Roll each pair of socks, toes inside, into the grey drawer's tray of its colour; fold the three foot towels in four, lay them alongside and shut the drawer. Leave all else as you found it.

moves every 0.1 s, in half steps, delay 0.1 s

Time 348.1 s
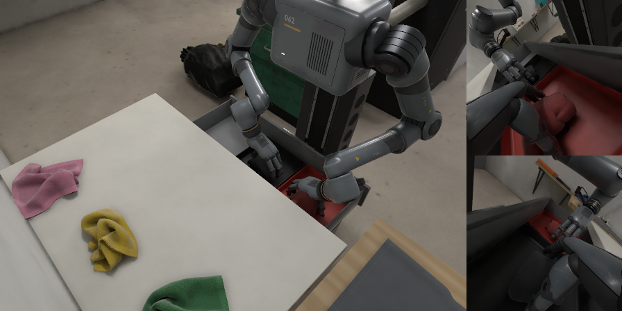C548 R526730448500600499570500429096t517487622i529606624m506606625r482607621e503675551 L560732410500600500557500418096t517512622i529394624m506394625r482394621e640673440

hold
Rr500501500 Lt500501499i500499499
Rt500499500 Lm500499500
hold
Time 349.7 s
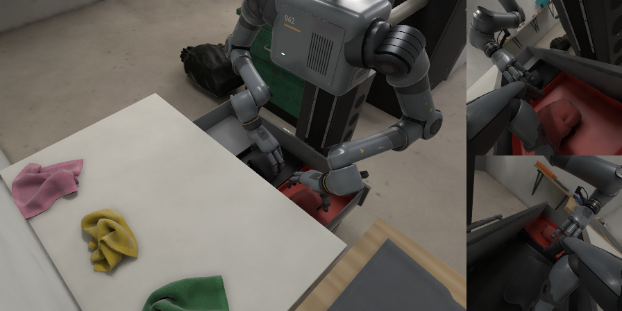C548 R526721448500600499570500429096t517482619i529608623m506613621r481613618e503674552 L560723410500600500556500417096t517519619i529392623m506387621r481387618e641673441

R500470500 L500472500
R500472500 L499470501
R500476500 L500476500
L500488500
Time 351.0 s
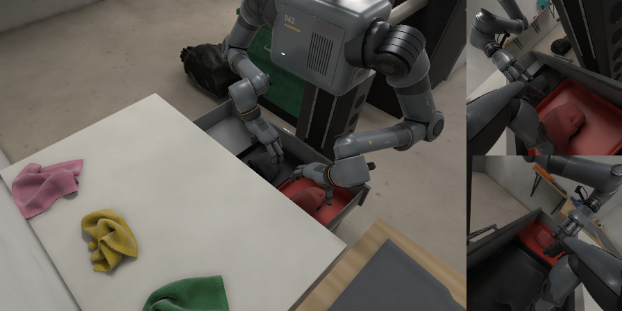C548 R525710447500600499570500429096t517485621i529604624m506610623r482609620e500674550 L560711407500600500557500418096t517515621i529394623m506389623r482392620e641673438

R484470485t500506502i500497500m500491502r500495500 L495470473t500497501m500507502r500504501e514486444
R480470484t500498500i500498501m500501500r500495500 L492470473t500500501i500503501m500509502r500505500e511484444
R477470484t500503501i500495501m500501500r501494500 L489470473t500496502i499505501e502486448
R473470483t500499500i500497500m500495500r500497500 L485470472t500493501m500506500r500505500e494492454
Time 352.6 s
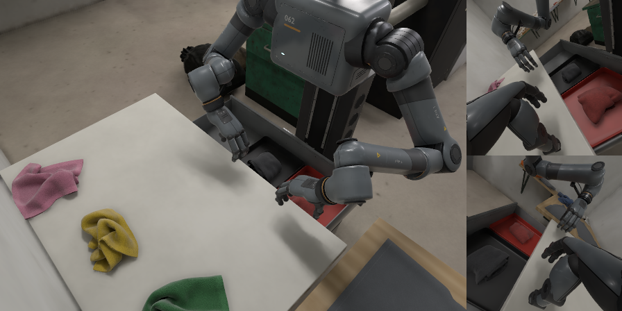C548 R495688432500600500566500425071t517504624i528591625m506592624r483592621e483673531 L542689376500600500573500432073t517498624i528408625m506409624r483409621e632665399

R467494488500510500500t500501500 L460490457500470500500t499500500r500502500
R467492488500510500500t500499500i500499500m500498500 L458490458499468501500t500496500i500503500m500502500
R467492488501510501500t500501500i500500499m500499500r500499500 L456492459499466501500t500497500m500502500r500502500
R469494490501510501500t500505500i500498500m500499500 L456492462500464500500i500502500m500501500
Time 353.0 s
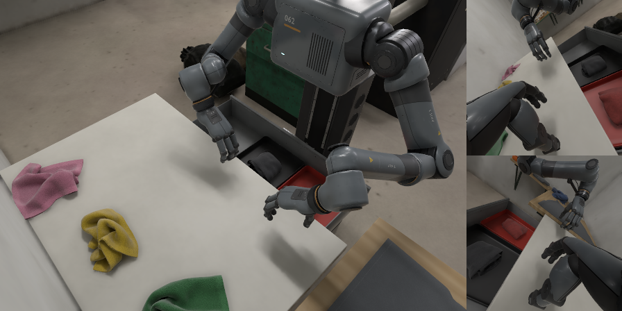C548 R488686429500600500560500420070t517504624i528590625m506591624r483591621e482673529 L533687367500600500587500450070t517496624i528409625m506410624r484410621e626666395

R469494490499512501500t499500500i500499500r500498500 L458492460500464500500m500501500
R469494490499514501500t499500500i500498500m500498500 L456492462499464501500t500499500i500501500r500501500
R469494490500514500500t500499500 L456494465499464501500t500494500i500503500m500502500r500501500
R469496490500512500500m500498500 L461496466499464501500t500501500i500499500m500501500
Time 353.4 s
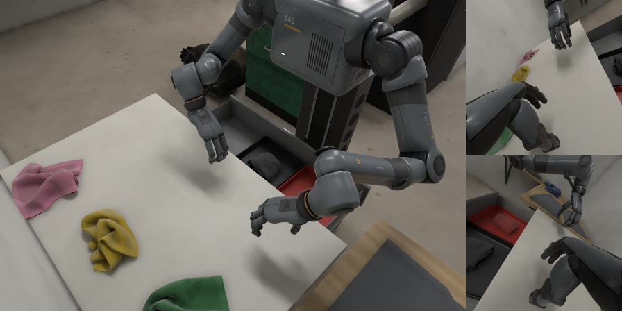C548 R481685427500600500552500415068t516505624i527589625m506590624r484589621e481672527 L524685358500600501597500476067t517494624i527411625m506411624r484412621e619666392

R469496493500514500500i500498500m500499500r500499500 L462498467499464501500t500497500i500502500m500502500r500501500e469510498
R471494492500514500500t500505500i500496500m500498500 L464498472499466501500t500502500m500501500e467510500
R471496492500514500500t500501500i500498500m500499500r500498500 L465498476499470501500
R471496492500514500500i500500501m500499500r500499500 L468498476500470500500
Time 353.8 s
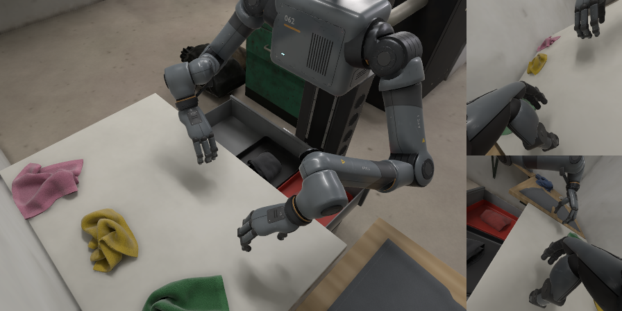C548 R475684425500600500543500410063t517507624i527586624m506588625r484588621e479672526 L516685351500600500600500502063t517492624i527413625m506413625r484413621e613668391

R474496492499514501500t500499500i500501500m500499500r500499500 L468502476500470500500t500499500r500501500
R474496492499514501500 L467502474499470501500t500494500i500503500m500502500
R476496494500514500500t500501500r500499500 L467502477499468501500t500499500i500501500m500501500
R476496494500514500500t500501500 L467504477500466500500t500501500
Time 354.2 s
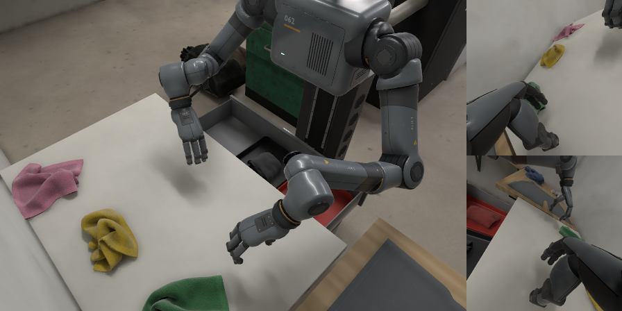C548 R469683424500600500533500406063t517507624i527586624m506587625r484587621e479671525 L508685346500600500597500525060t517490624i527415625m506414625r484413621e606669390

R477498495500514500500t501500500 L465504479500468500500
R480498495500514500500t500499500 L467504480500468500500
R481498496500514500500t500501500i500499500m500499500 L468506481500468500500
R481498496500512500500t500501500 L471506481497470500500
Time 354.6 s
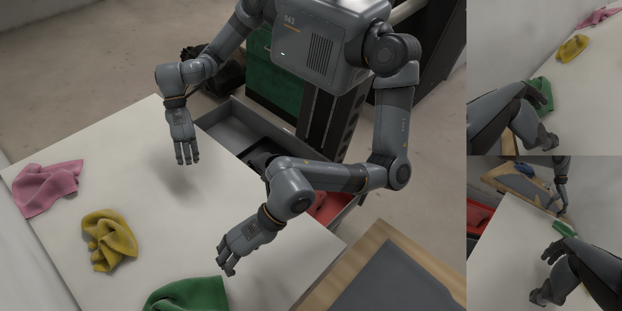C548 R464683422500600500523500403063t517507624i527586624m506587625r484587621e478671524 L501686341500600501588500548062t517492624i527414625m506414625r484413621e598669390

R484498496501512501500 L473506483497472500500
R486498498501510501500 L473506485500474500500
R489498498500510500500 L477506487500476500500r500501500
R489498498499510501500 L480504489500478500500t500496500i500503500m500502500
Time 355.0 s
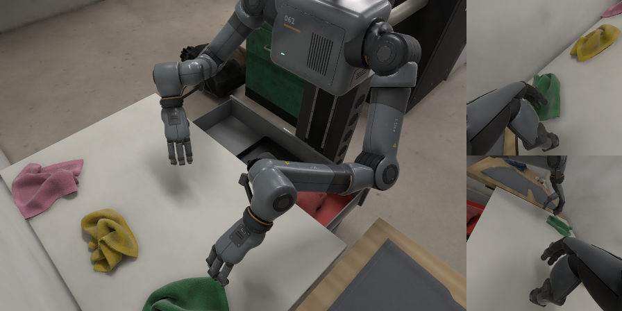C548 R461682422500600500515500401061t517508624i527585624m506586625r484587621e478671523 L495687338500600500576500565062t517492624i527414625m506414625r484413621e590669391

R492500500500508500500 L481504491500482500500t500501500i500501500m500501500
R494500500500508500500 L486504492499486501500t500495500i500503500m500502500
L491502495499490501500t500501500i500499500m500499500
R499500499500502500500 L496502499
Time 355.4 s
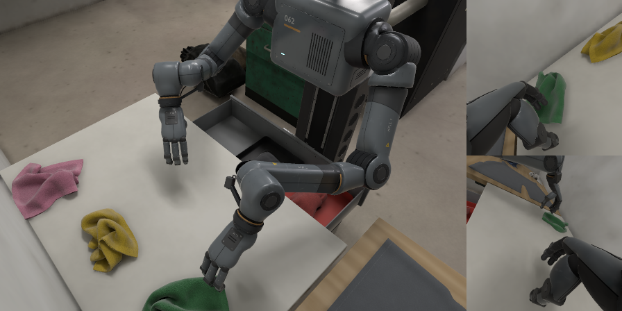C548 R459682422500600500508500400061t517508624i527585624m506586625r484587621e478671523 L491688336500600500567500574058t517490624i527416625m506415625r484414621e585669391

Lm500499500
R500498500
hold
hold
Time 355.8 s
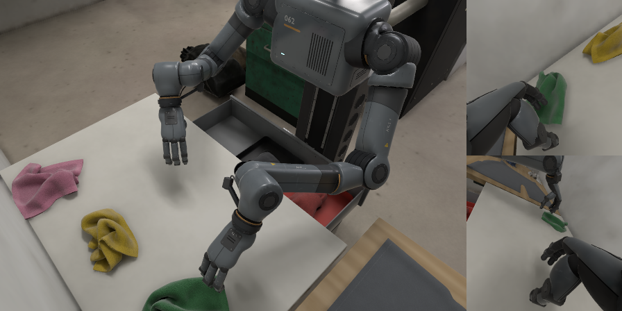C548 R459682421500600500508500400061t517508624i527585624m506586625r484587621e478671523 L491688336500600500566500575060t517491624i527415625m506414625r484414621e584669391

L494506495500498500500t500499500i500501500m500502500r500502500
L488514489500494500500t500497500i500502500m500501500r501506500
L481522485500494500500t501486499i499508500m500504500
L478526482500494500500t500497500i500504500m500504500
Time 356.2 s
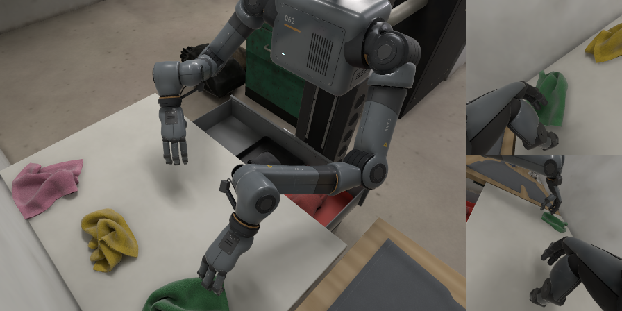C548 R459682421500600500508500400061t517508624i527585624m506586625r484587621e478671523 L489690334500600500564500577058t517490624i527416625m506415625r484418621e583669391

L478528480500494500500t500497500i500505500m500505500r500504500
L481530482500494500500t499499500i500504500m500505500r500505500
L484526488500494500500t500497500m500505500
L490524490m500501500
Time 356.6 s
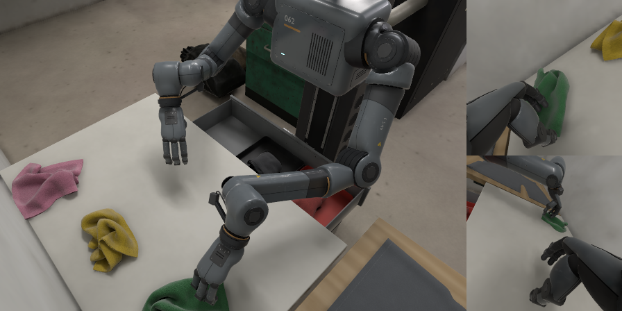C548 R459682421500600500508500400061t517508624i527585624m506586625r484587621e478671523 L485697330500600501561500579045t517484624i526423625m506421625r485423621e578667391

L494520495t501487498i499508499m500504499
L499518499t500497500i500503500m500501500
L501516501t500501500i500499500m500502500
L501514501
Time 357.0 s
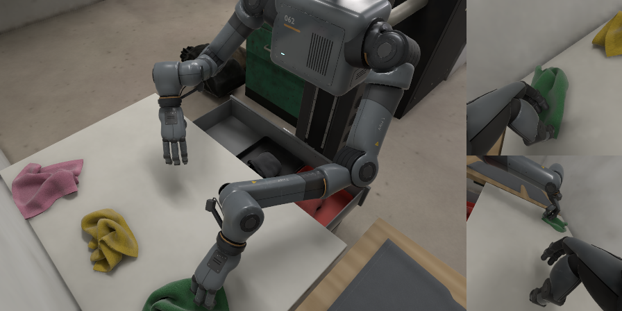C548 R459682422500600500508500400061t517508624i527585624m506586625r484587621e478671523 L484701329500600500560500580034t517476623i526429625m506424624r485424621e577667391

L500514500
L500512500
L500510500t500502500
L500510500
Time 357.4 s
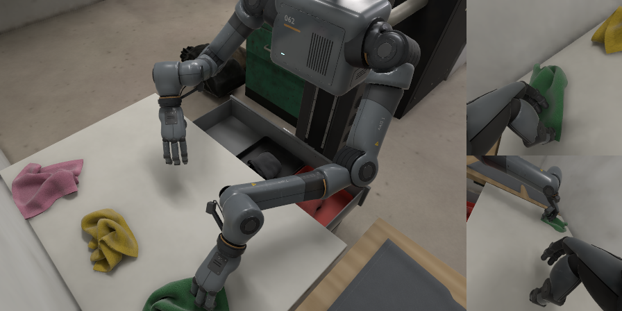C548 R459682422500600500508500400061t517508624i527585624m506586625r484587621e478671523 L484703329500600500560500580039t517481623i526425625m506425624r485424621e577667392

hold
hold
L501506501t500501500r500502500
L501504501t501493500i500504500m500502500r501506500
Lt501483497i499510498m500505499
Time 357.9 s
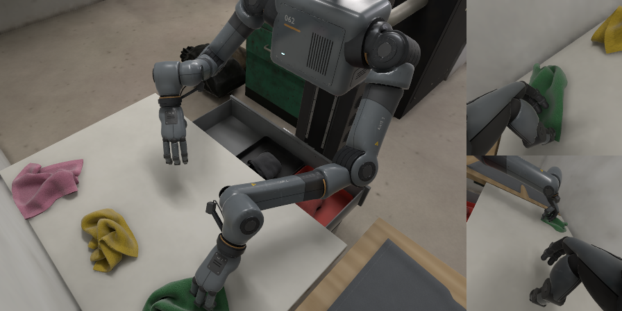C548 R459682422500600500508500400061t517508624i527585624m506586625r484587621e478671523 L484703329500600500560500580039t517481623i526425625m506425624r485425621e577667392

R500500500 Lt503472492i499516496m500508498
Lt503472491i499516496m500510498r500504500
Lt501487496i499509498m500507499r500505500
Lt499502502i500501501m500503500r501506500
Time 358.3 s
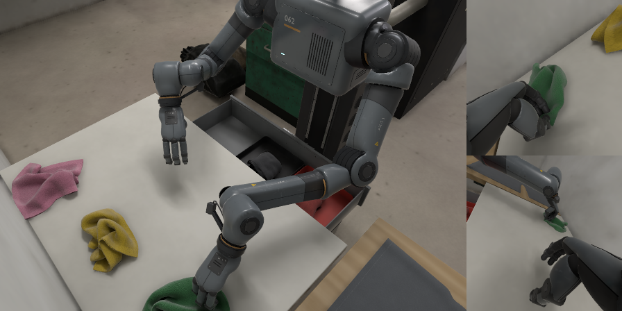C548 R459682422500600500508500400061t517508624i527585624m506586625r484587621e478671523 L484704329500600500560500580004t519457618i525439622m506434623r485432621e577667392

Lt499504503m500501501
Lt499507503i500499501m500499501r500501500
Lt499512503i500495501m500497501r500497500
Lt499515503i501492502m500496501r499494500
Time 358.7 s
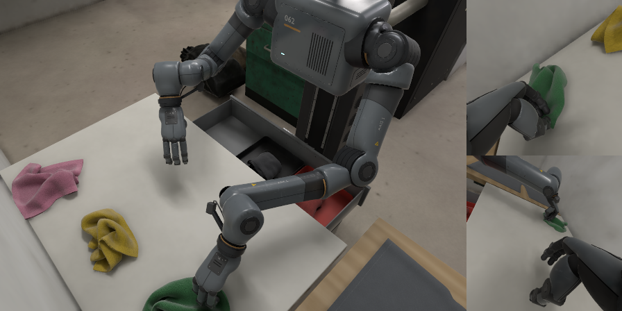C548 R459682422500600500508500400061t517508624i527585624m506586625r484587621e478671523 L484704329500600500560500580008t518461620i525439623m506435623r486436621e577667392

Lt499515503i501492501m500496501
Lt499513503i501493501m500497501
Lt500505502i500498501r500502500
Lt500500501m500501500r500502500
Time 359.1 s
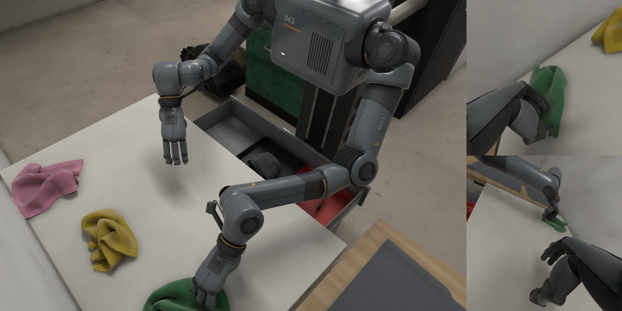C548 R459682422500600500508500400061t517508624i527585624m506586625r484587621e478671523 L484703329500600500560500580028t517474623i526430624m506431625r485431621e577667392

Lt501490498i500505499m500503499r500505500
Lt502482495i499510497m500506498r500504500
Lt502478493i499512496m500506498r500504500
Lt503475490i499514496m500507498
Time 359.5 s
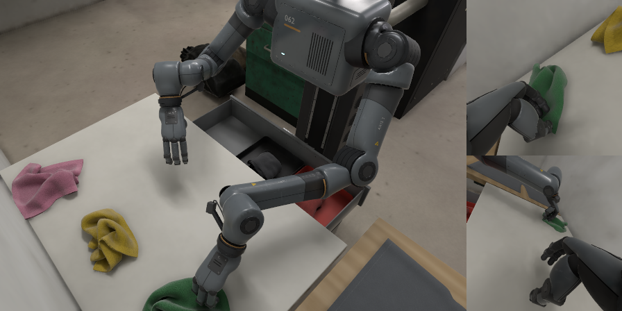C548 R459682422500600500508500400061t517508624i527585624m506586625r484587621e478671523 L484704329500600500560500580011t518463621i525437623m506434623r486435621e577667392

Lm500506499r500502500
Lt502485494i499510497m500505499r500502500
Lt502484493i499512496m500505499r500503500
Lt502483492i499513495m500506498r500503500
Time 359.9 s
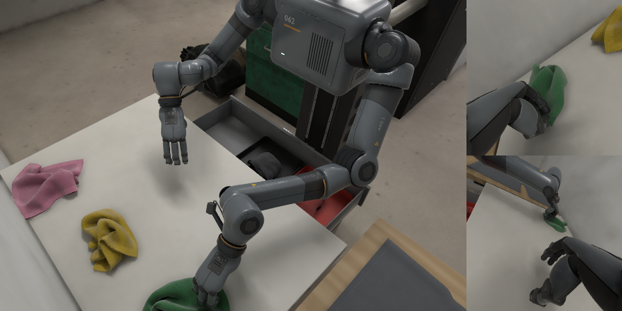C548 R459682422500600500508500400061t517508624i527585624m506586625r484587621e478671523 L484704329500600500560500580000t518455619i525438623m506439623r486438621e577668392

Li499515495r500503500
Lt503483492m500507498
Lr500502500
Lt503482491i499516495
Lt503481491m500507498r500502500
Li499516494
Lt503480490m500507497
Lt503479490i499517494m500508497r500502500
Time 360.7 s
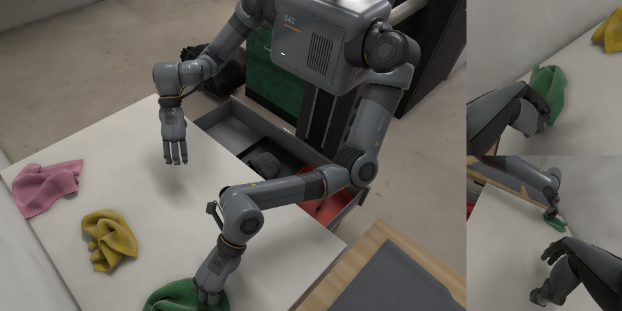C548 R459682422500600500508500400061t517508624i527585624m506586625r484587621e478671523 L484704329500600500560500580000t518455620i525439624m506441624r487443621e577667392

hold
hold
Lt503478489i499518493m500509497r500501500
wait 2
L500496500m500509496r500501500
L501490501i498519493
L500480503500502500500
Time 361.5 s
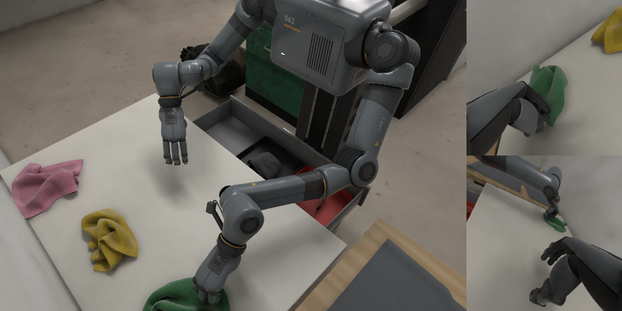C548 R459682422500600500508500400061t517508624i527585624m506586625r484587621e478671523 L484703329500600500560500580000t518455621i525439625m506441624r487445621e577667392

L499474504
L499468504500504500500t503477488m500509496
L499466504r500501500
L499460507496504502500
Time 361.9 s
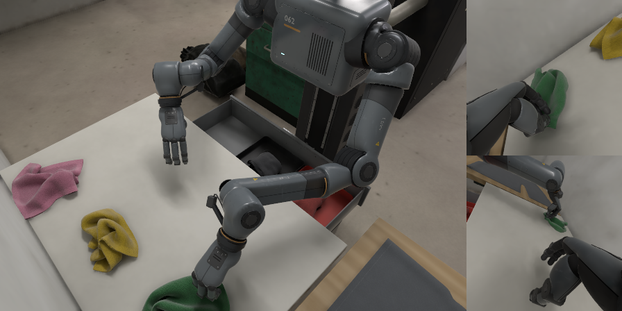C548 R459682422500600500508500400061t517508624i527585624m506586625r484587621e478671523 L484697330500600500562500579000t518456621i525440625m506442624r487446621e577667391

L499456510494506503500
L498448511492508506500
L496442513490508510500
L496442516489508512500
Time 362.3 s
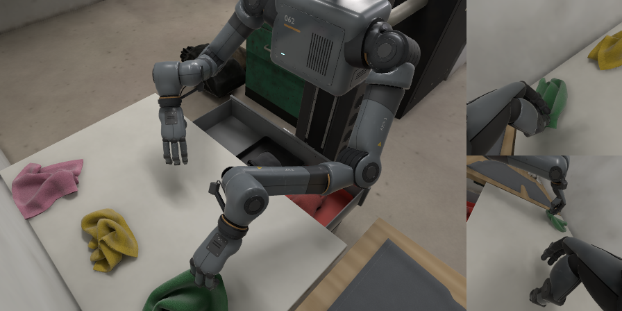C548 R459682422500600500508500400061t517508624i527585624m506586625r484587621e478671523 L483687332496600495565506575000t518456621i525440625m506442624r487447621e578667391

L496446516486508512500
L496454513488506510500
L496464510492504509500
L499480504496502504500t503477488
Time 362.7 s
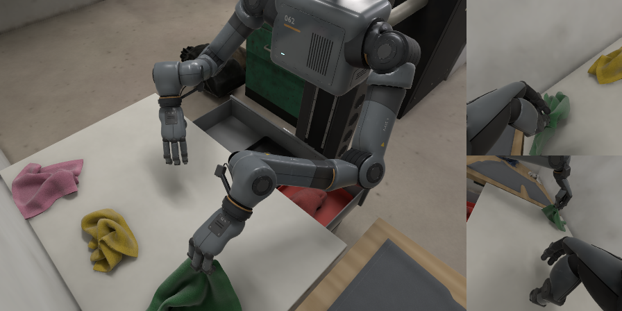C548 R459682422500600500508500400061t517508624i527585624m506586625r484587621e478671523 L482676335487598487568518571000t518455621i525440625m506442624r487447621e581668391

hold
L500500500
hold
hold
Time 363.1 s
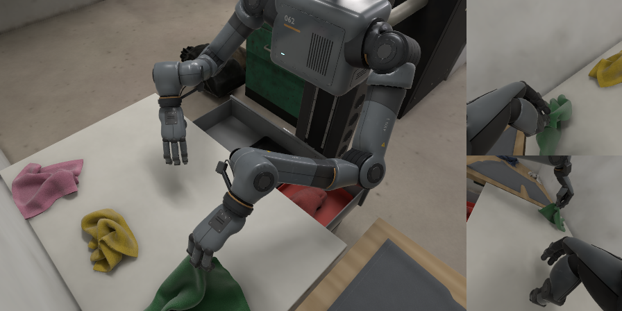C548 R459682422500600500508500400061t517508624i527585624m506586625r484587621e478671523 L481674335486598486568520570000t518455621i525440625m506442624r487447621e581668391

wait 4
L499480504496504504500
L496460507492510509500
L495440511490514510500
L495428514488516513500
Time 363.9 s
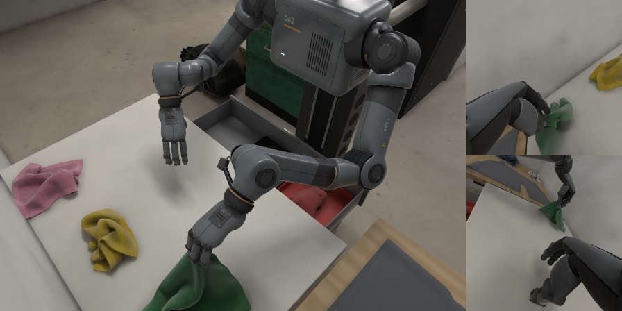C548 R459682422500600500508500400061t517508624i527585624m506586625r484587621e478671523 L481670336483597484570524567000t518455621i525440625m506442624r487447621e582668391

L492420517486518515500e511490485
L492420517488518516500e509486481
L492422520489520515500e504488484
L492430520491520513500i498520492e501488487
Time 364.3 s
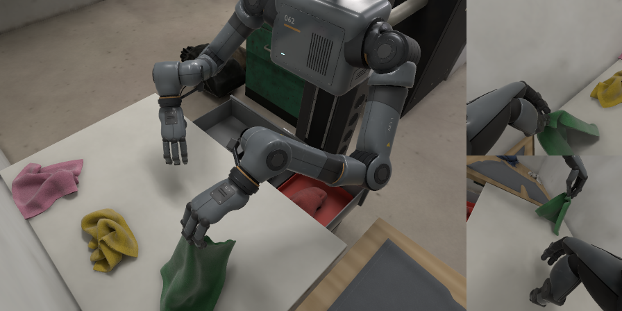C548 R459682422500600500508500400061t517508624i527585624m506586625r484587621e478671523 L479654339470593478575537555000t518455621i525439625m506442625r487447621e584666388

L492436523493520510500
L492440526495520511500m500510496
L495442531496522510500
L497442535496522510500
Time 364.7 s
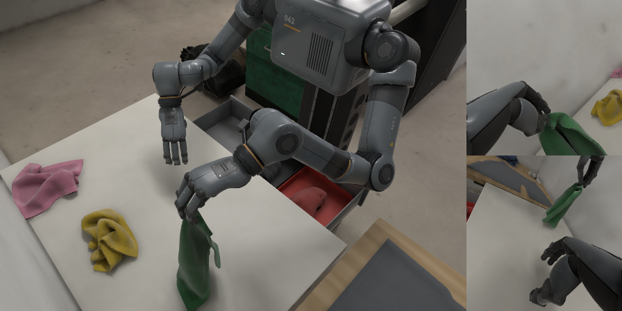C548 R459682422500600500508500400061t517508624i527585624m506586625r484587621e479671523 L477640344459588478578547541000t518455621i525439625m506442625r487447621e584663385

L497444538496522510500t503477488
L496450540497522509500
L496454537499520507500
L498458534497518506500
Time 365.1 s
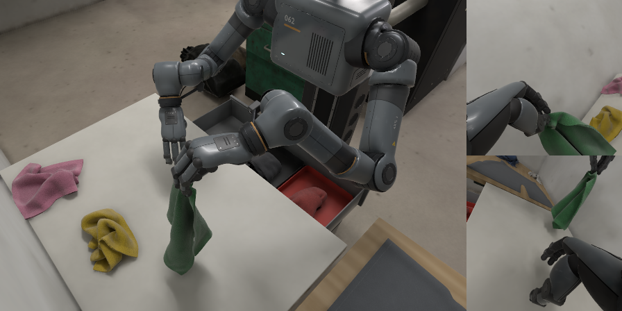C548 R459682422500600500508500400061t517508624i527585624m506586625r484587621e479671523 L475628352450585483580553527000t518455621i525439625m506442625r487447621e583660382

L498468528499516504500
L499476521499512504500
L500488511500506503500
L500496506
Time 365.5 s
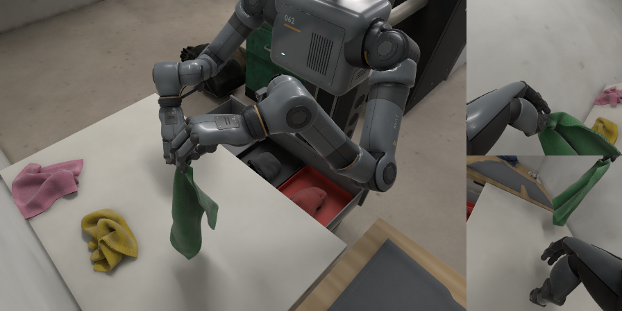C548 R459682422500600500508500400061t517508624i527585624m506586625r484587621e479671523 L475620359445583488581556517000t518455621i525439625m506442625r487447621e582658381

hold
L500500500
hold
hold
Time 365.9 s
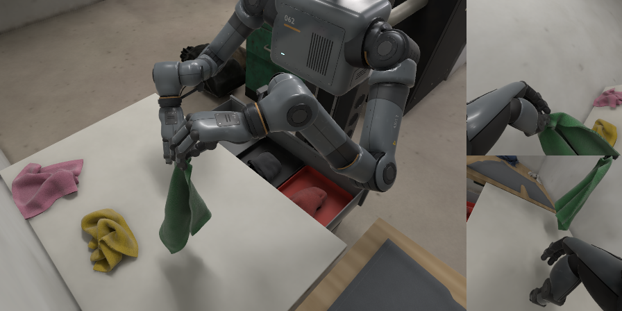C548 R459682422500600500508500400061t517508624i527585624m506586625r484587621e479671523 L475620359444582489581557516000t518455621i525439625m506442625r487447621e582658381

hold
hold
hold
hold
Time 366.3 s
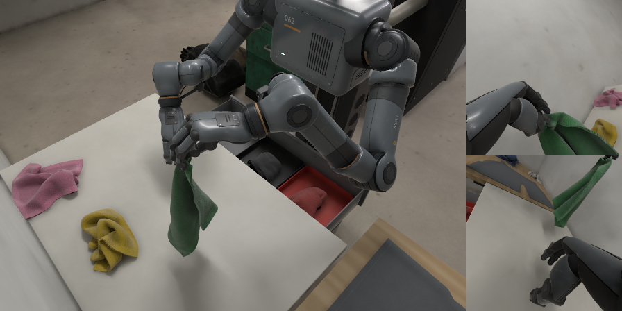C548 R459682422500600500508500400061t517508624i527585624m506586625r484587621e479671523 L475620359444582489581557516000t518455621i525439625m506442625r487447621e582658381

hold
hold
hold
hold
